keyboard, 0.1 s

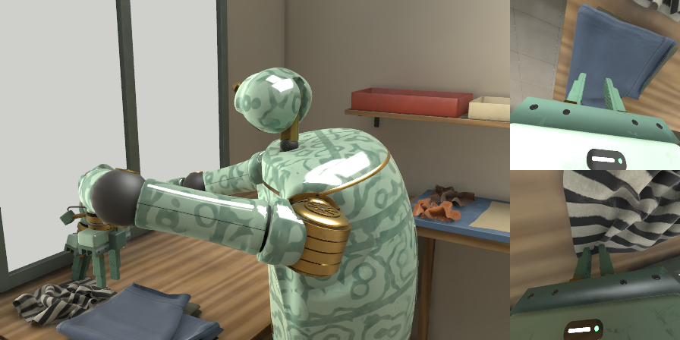R -503 667 1413, -27 95 -13, -45 -25 -86, 15. L -322 517 1083, 0 100 0, 45 0 89, 33. Base. Camera 685, 0 25 97, 100 1 0

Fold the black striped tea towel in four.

R> d1 r5 i2 l1 z9
